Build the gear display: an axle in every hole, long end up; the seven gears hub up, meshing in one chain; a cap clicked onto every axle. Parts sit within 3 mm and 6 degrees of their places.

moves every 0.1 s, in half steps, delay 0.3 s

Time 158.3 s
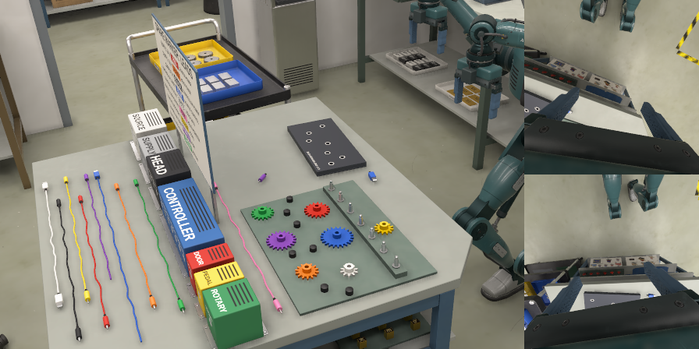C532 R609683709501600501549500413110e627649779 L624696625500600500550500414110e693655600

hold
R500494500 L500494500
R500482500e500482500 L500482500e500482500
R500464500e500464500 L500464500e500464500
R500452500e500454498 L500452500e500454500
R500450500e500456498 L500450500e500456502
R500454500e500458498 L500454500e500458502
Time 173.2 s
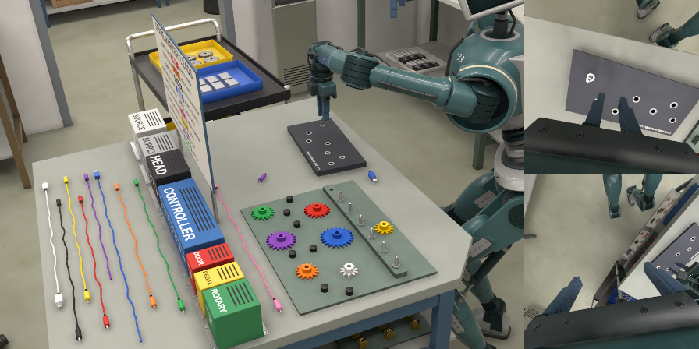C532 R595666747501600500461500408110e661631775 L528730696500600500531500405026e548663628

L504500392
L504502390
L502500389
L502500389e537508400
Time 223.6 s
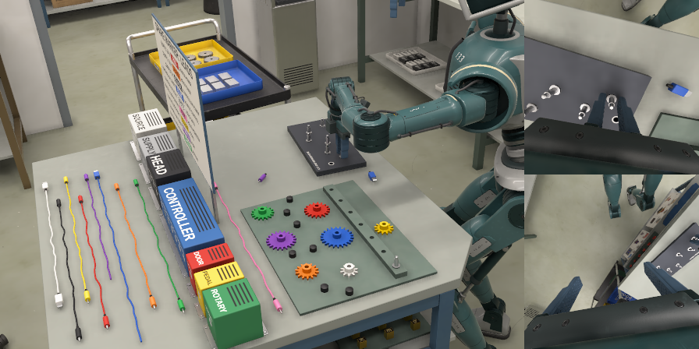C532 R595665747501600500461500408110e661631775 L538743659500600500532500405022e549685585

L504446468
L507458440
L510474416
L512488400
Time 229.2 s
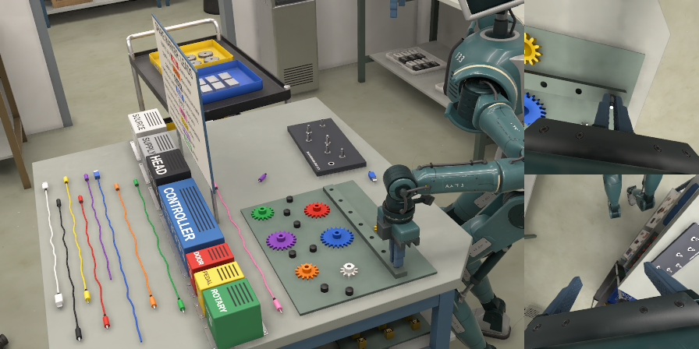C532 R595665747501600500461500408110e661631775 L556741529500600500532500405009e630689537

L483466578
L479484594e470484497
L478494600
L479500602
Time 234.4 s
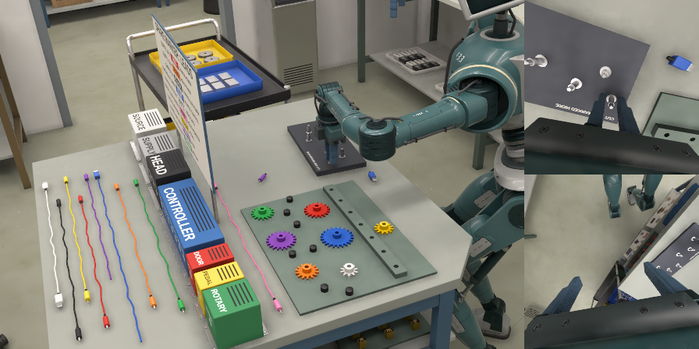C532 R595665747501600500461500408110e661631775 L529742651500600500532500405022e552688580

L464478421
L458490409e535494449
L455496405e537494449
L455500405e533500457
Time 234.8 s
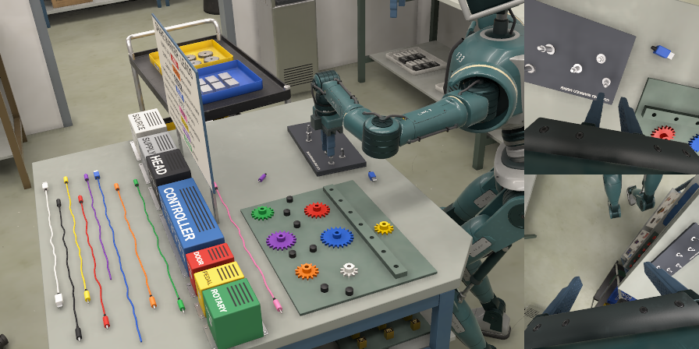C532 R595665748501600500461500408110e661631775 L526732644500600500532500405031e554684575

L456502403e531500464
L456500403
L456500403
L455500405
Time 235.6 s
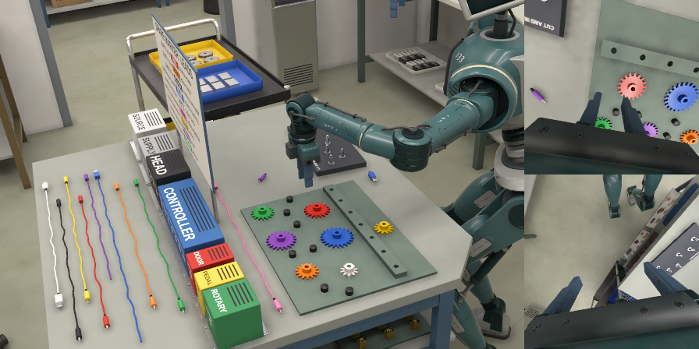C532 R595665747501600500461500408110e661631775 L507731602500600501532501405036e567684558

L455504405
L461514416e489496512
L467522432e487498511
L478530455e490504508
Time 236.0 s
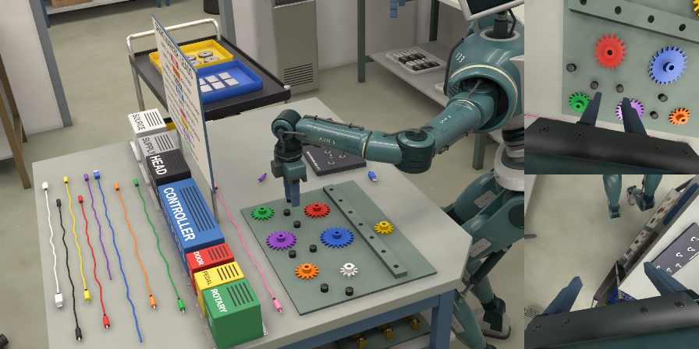C532 R595665747501600500461500408110e661631775 L498731581500600501532501405036e568684557

L488534474e495508505
L492524490
L497516497
hold
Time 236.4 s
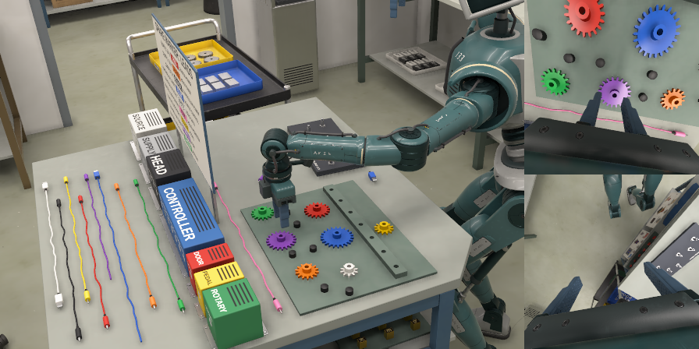C532 R595666747501600500461500408110e661631776 L491735566501600501532501405036e566684560

hold
hold
hold
hold
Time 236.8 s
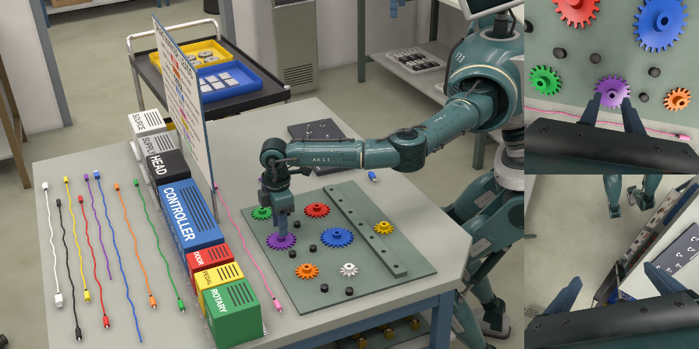C532 R595665747501600500461500408110e661631775 L491739564500600500532500405036e565685560

L500512500
L500524498
L500530498
L500528500
L500520500
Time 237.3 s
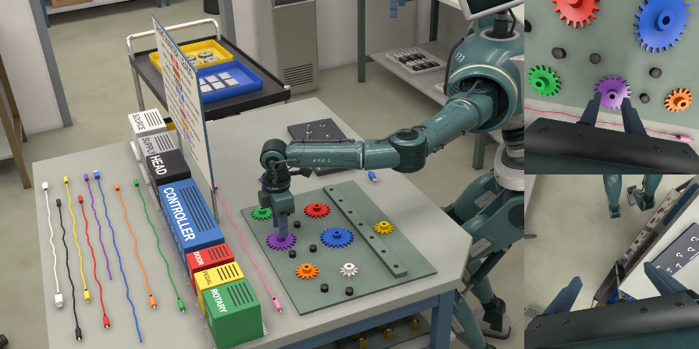C532 R595665747501600500461500408110e661631775 L491741564500600500532500405036e565686560

L500514500
hold
hold
L500502502500500500464
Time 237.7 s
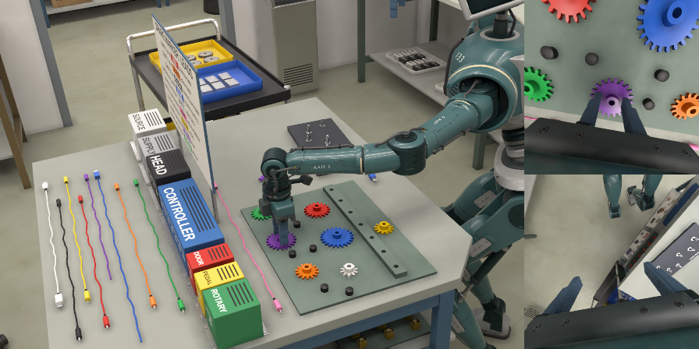C532 R595665747501600500461500408110e661631775 L491746564500600500532500405036e565687560

hold
hold
hold
L500502500
hold
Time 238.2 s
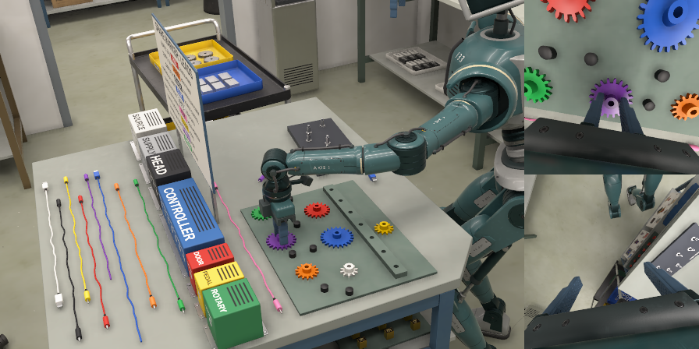C532 R595665747501600500461500408110e661631775 L491746564500600500532500405024e565687560

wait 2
L500484500
L501464502
L503444511
L506436526
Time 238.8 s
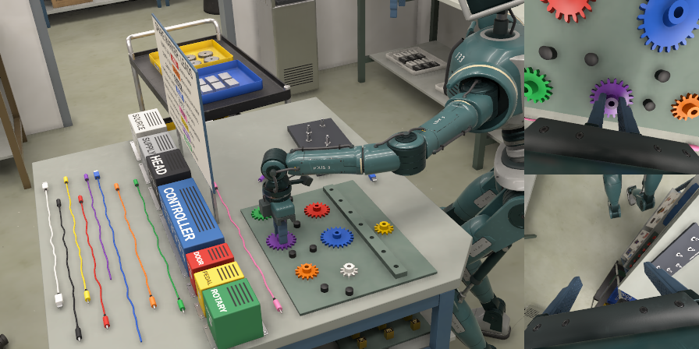C532 R595665747501600500461500408110e661631775 L491746564500600500532500405021e565687560

L514442553
L520456577
L525476593
L527492601e496494507
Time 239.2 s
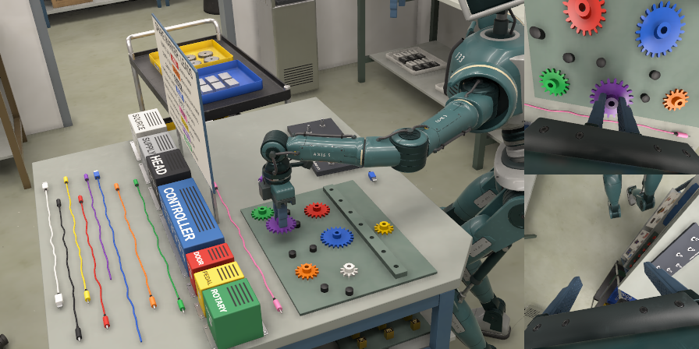C532 R595665747501600500461500408110e661631775 L492734569500600500532500405021e566685560

L526500603e491494512
L526498603
L528500604
L527500601
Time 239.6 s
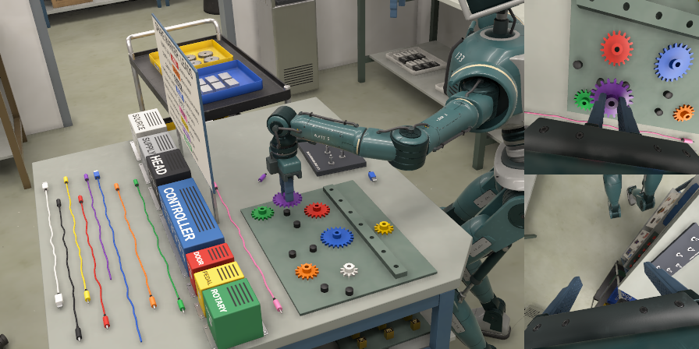C532 R595665747501600500461500408110e661631775 L497730589500600500532500405021e566683560

L526500603
L526500603
L526500603e471492542
L527500601
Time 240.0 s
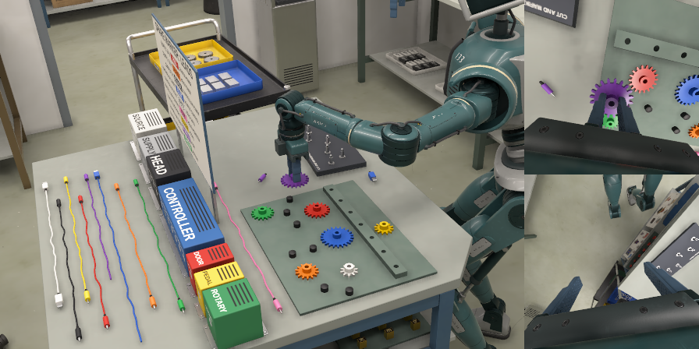C532 R595665747501600500461500408110e661631775 L502730611500600500532500405021e561683564

L527500601
L526500603
L526500603
L529500602
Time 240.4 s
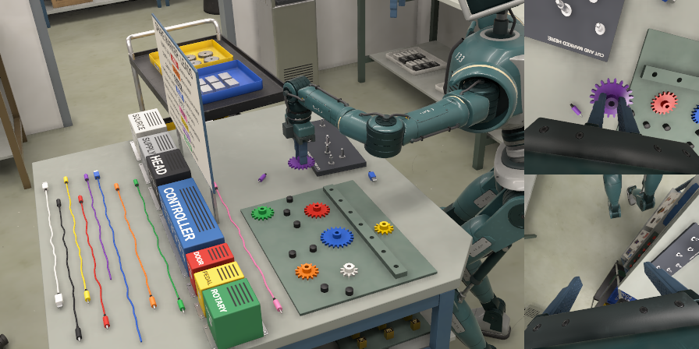C532 R595665747501600500461500408110e661631775 L508730634500600500532500405021e555683574

L527500601e474496574
L526500603e479490577
L526500603
L526500603
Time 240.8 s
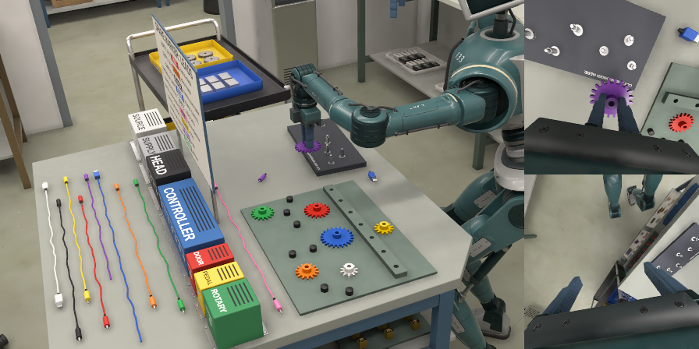C532 R595665747501600500461500408110e661631775 L514730656500600500532500405021e548683588

L526496603
L527500601
L525500601
L525502601
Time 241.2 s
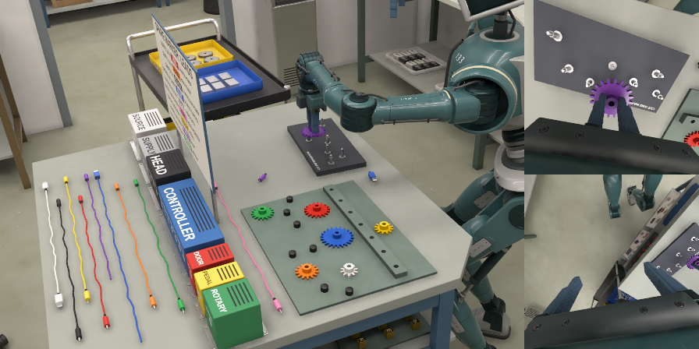C532 R595665747501600500461500408110e661631775 L519730679500600500532500405021e544682606

L523504592e514496584
L520510577e517494574
Re500500498 L515516555
L509520537
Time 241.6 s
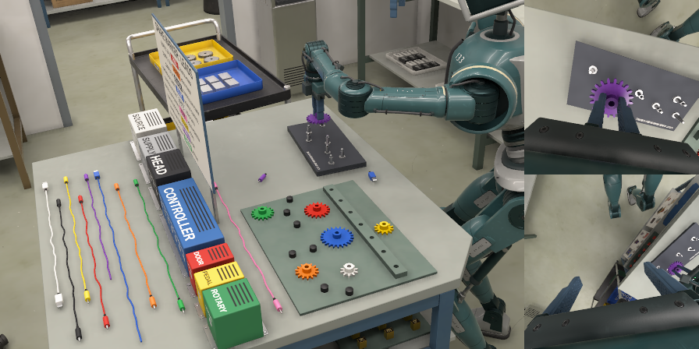C532 R595665747501600500461500408110e661631775 L525730701500600500532500405021e545682627

L503514521
L502516507
hold
hold
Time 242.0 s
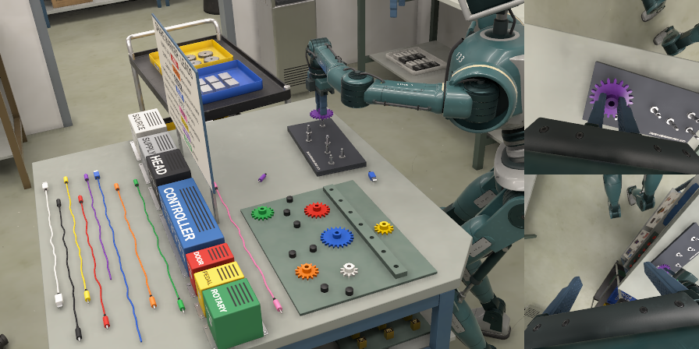C532 R595665747501600500461500408110e661631775 L528733712500600500532500405021e548681639

hold
L500500500
hold
hold
L500506500
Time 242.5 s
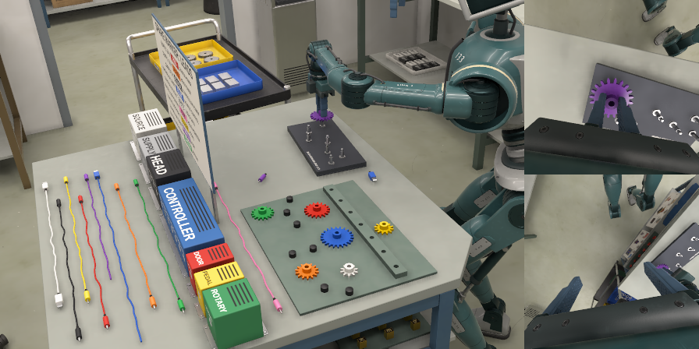C532 R595665747501600500461500408110e661631775 L528735712500600500532500405021e548683640

L500512500
L500514500
L500514500
L500514500
L500516500
L500516500
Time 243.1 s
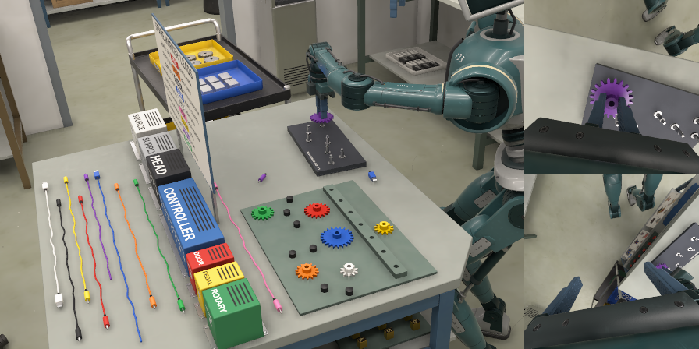C532 R595665747501600500461500408110e661631775 L528737712500600500532500405021e548684640

L500516500
L500516500
L500514500
hold
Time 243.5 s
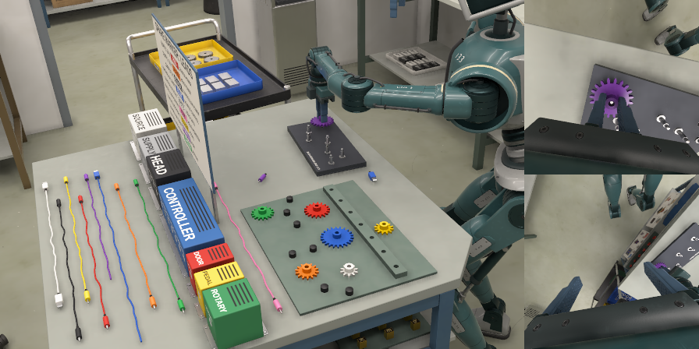C532 R595665747501600500461500408110e661631775 L528740712500600500532500405021e548685640

L500502500
hold
hold
L500500500500500500510
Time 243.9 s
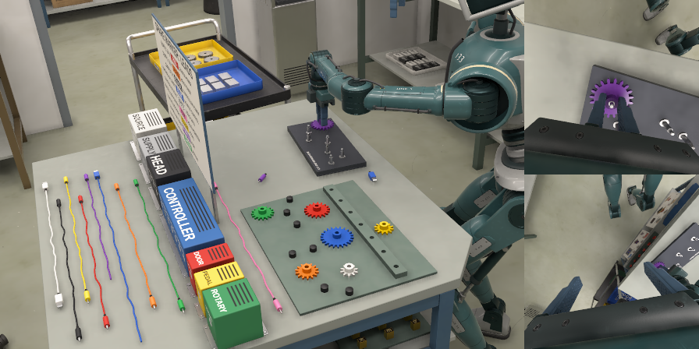C532 R595665747501600500461500408110e661631775 L528743712500600500532500405021e548687640

L500500500500500500508
hold
hold
hold
hold
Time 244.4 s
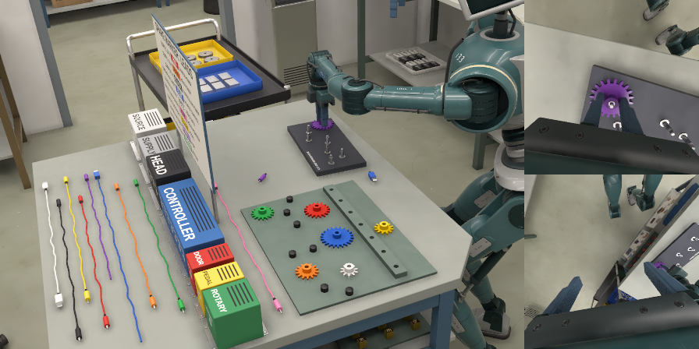C532 R595665747501600500461500408110e661631775 L528743712500600500532500405029e548687640

L500480500500500500507
L499460496
L491450479
L482452456
L470464431
L462480412
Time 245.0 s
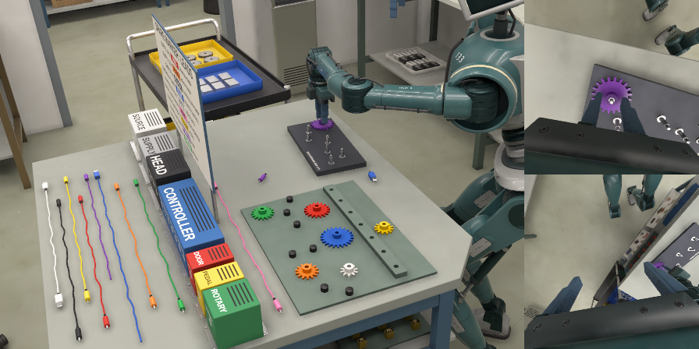C532 R595665747501600500461500408110e661631775 L528739712500600500532500405036e548685640

L458492401
L457498399e493496412
Re500500500 L455502396
L455500396
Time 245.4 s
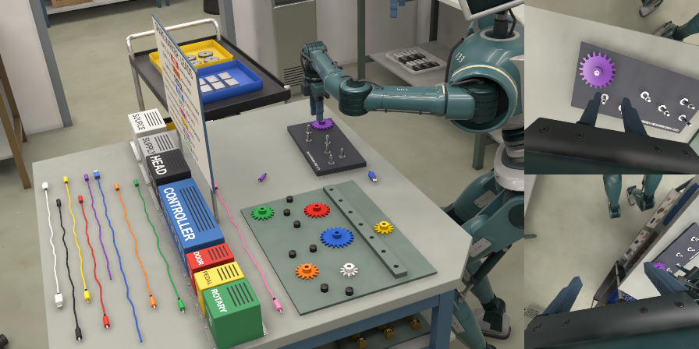C532 R595665747501600500461500408110e661631775 L522731698500600500532500405036e545682627

L455498396
L455504396
L455500398
L457500399
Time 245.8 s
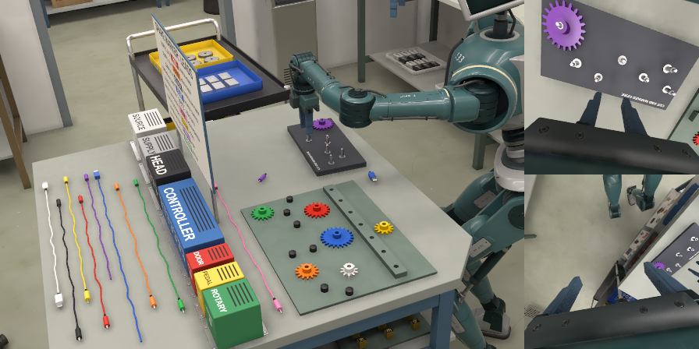C532 R595665747501600500461500408110e661631775 L512730676500600501532501405036e544681608

L455500396
L455500396
L455500398
L455500398
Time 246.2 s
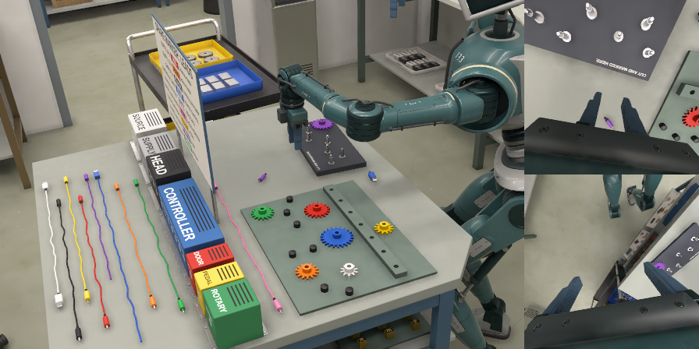C532 R595665747501600500461500408110e661631775 L503731653500600500532500405036e546682593

L455500396e514494468
L455500396e512490474
L455500396
L456504401
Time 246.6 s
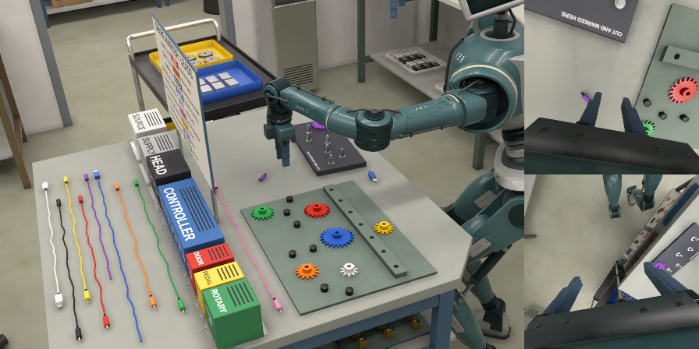C532 R595665747501600500461500408110e661631775 L493731631500600500532500405036e550683583

L460512410
L467524426
L477532449
L486532472
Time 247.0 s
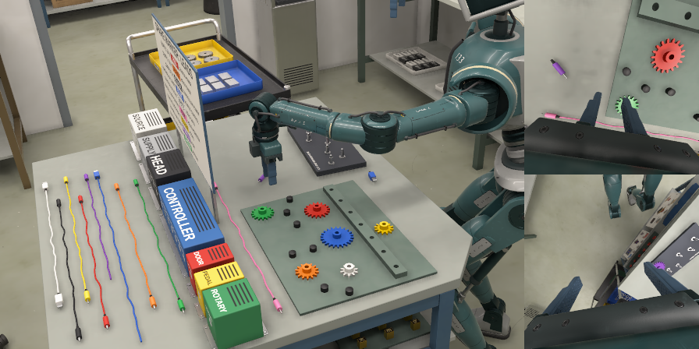C532 R595665747501600500461500408110e661631775 L484731608500600501532500405036e552683579

L495526488
L499518496
hold
hold
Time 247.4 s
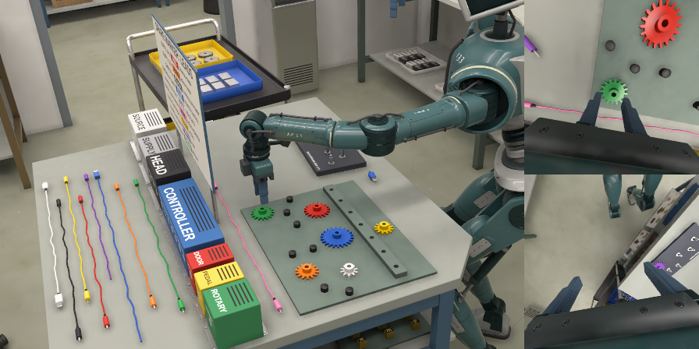C532 R595665747501600500461500408110e661631775 L479737596501600501532500405036e551685580

hold
hold
hold
L500512500
L500524498
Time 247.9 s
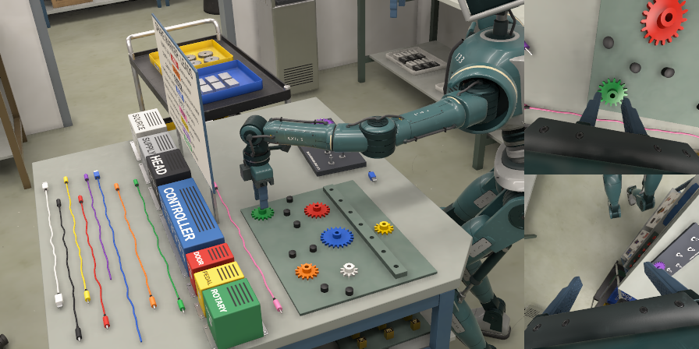C532 R595665747501600500461500408110e661631775 L479739596500600500532500405036e552686579

L500530498
L500528498
L500520500
L500512500
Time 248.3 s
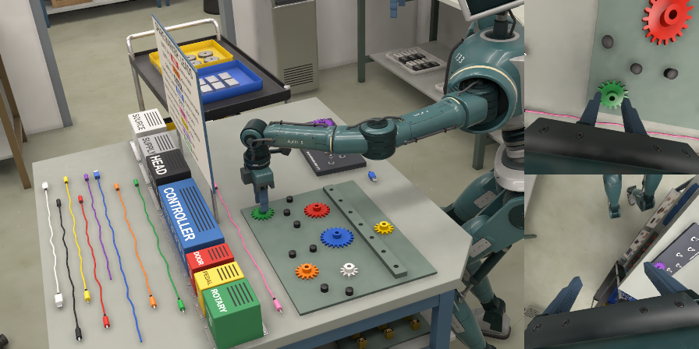C532 R595665747501600500461500408110e661631775 L479742596500600500532500405036e552687579

L500506502
hold
L500502500500500500464
hold
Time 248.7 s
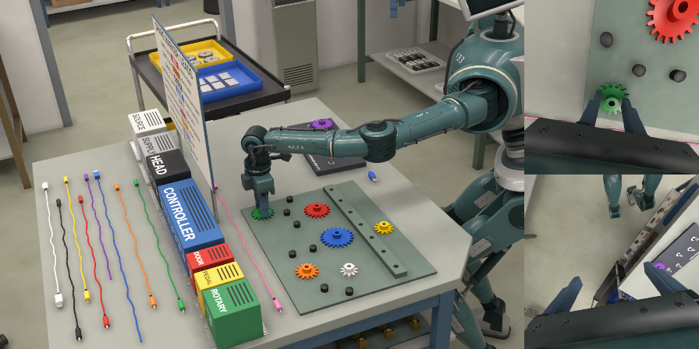C532 R595665747501600500461500408110e661631775 L479746595500600500532500405036e552689579

hold
hold
hold
hold
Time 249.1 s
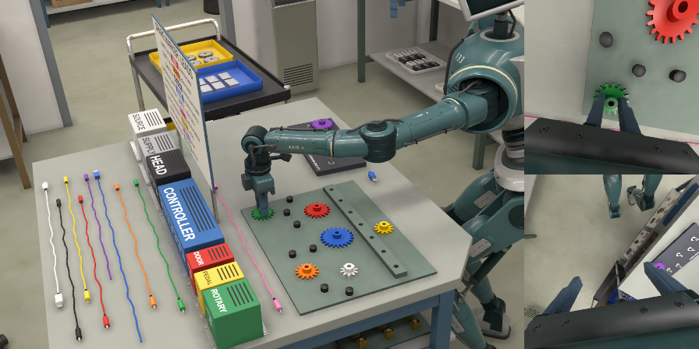C532 R595665747501600500461500408110e661631775 L479746595500600500532500405022e552689579

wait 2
L500484502
L501462504
L505442514e499470496
L510434527500498500500
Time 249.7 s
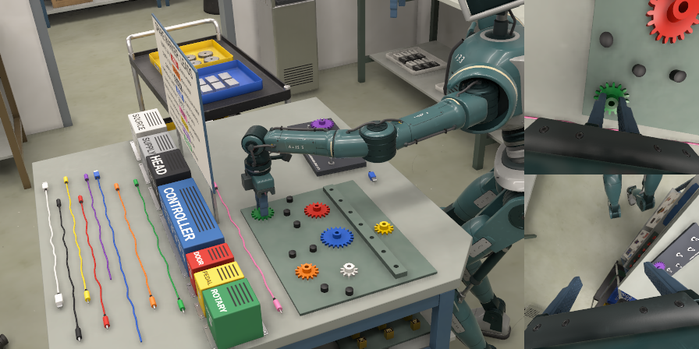C532 R595665747501600500461500408110e661631775 L479746596500600500532500405021e552689579

L520442554500496500500
L529458581500496500500
L536478597500496500500
L536492604500496498500
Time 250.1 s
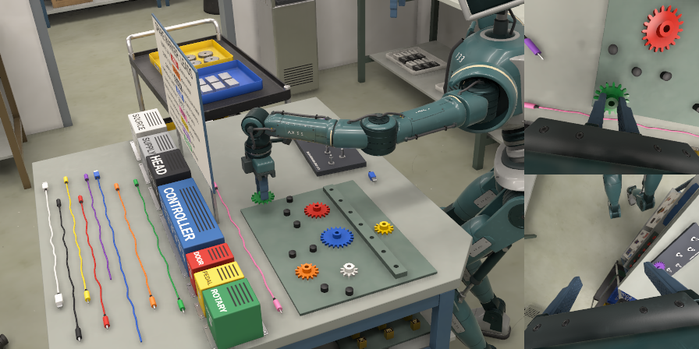C532 R595665747501600500461500408110e661631775 L480734600500600500533500406021e552684579

L538500604500496498500e490498524
L538500606500496498500e486498534
L538500606502496500500e485496537
L538502606502496500500
